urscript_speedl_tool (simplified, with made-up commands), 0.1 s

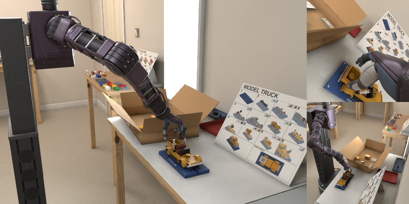R 78 490 1175, 2 100 -1, 92 -2 40, 55, tips 13 6 104, 20 73 105, 6 73 105, -8 34 55, -18 33 50. Base. Camera 575, 0 28 96, 100 1 0

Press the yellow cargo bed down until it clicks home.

speedl(in_tool([0.000, 0.000, 0.000, 0.00, 0.00, 0.00]), a=5)
rq_move(83)
set_thumb([0.000, 0.000, 0.000])
set_index([0.000, 0.000, 0.000])
set_middle([0.000, 0.000, 0.000])
set_ring([0.000, 0.000, 0.000])
set_little([0.000, 0.000, 0.000])
set_base([0.000, 0.000, 0.00])
